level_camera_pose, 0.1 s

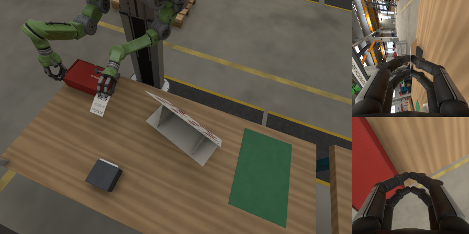R -623 764 624, -8 98 -20, -70 -20 -69, 0, tips 19 -8 145, 18 4 146, -18 7 146, -18 -7 146. L -340 736 489, -21 24 -95, 8 97 23, 0, tips 18 5 145, 18 -6 146, -18 -6 146, -18 5 146. Base. Camera 1716, 4 89 45, 100 -4 0
R344691406492598480430480431000t500500500i500500500m500500500r500500500 L415684372479524405508597523000t500500500i500500500m500500500r500500500 B500500500

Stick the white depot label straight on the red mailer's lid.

R344691407492597479430480431000t500502499i500496499m500496499r500504499 L414683373480524405508597523000t500489495i500518490m500519490r500482491 B480473500
